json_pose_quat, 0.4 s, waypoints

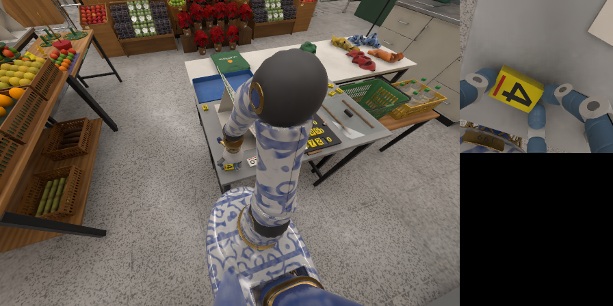R 340 8 20, 1 -2 -100, -9 -100 2, 35, tips 0 -49 147, 11 7 148, -12 7 149. Base. Camera 7 130 670, 52 -17 -84, -30 -95 0
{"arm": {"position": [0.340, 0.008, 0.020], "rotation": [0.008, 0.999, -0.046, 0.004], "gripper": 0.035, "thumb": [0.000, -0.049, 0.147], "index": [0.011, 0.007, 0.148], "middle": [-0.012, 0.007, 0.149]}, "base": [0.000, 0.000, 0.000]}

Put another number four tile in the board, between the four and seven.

{"arm": {"position": [0.333, -0.021, 0.049], "rotation": [0.011, 1.000, -0.021, 0.004], "gripper": 0.020, "thumb": [0.000, -0.044, 0.147], "index": [0.010, 0.004, 0.147], "middle": [-0.009, 0.004, 0.147]}}
